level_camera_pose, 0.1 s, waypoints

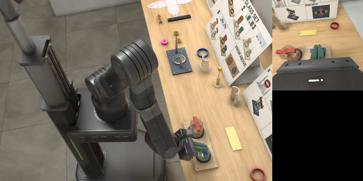R 136 1143 562, 78 61 11, 14 0 -99, 1. Camera 1226, -9 79 60, 99 11 0
R534786391578561511514500401001

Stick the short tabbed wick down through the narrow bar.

R534783391578561512515500401000
